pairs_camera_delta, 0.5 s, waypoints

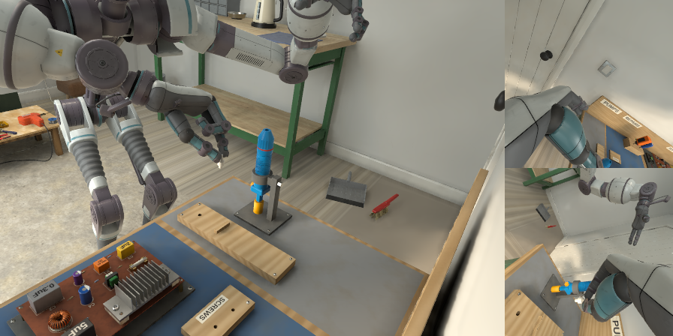R -67 -34 688, 55 83 4, 67 -47 57, 0, tips 22 47 152, 25 68 154, 9 55 81. L 176 -349 801, -45 73 -52, -88 -46 12, 119, tips 21 14 152, 30 -130 154, 6 -130 154. Camera 488, 8 -86 -50

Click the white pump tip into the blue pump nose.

R: position x=+60 y=-81 z=-28 rotation rx=+0.1 ry=+0.0 rz=+0.0 thumb thumb_x=+1 thumb_y=+6 thumb_z=-1 index index_x=+1 index_y=-6 index_z=-2 middle middle_x=+0 middle_y=+0 middle_z=-2 | L: position x=+0 y=+0 z=+0
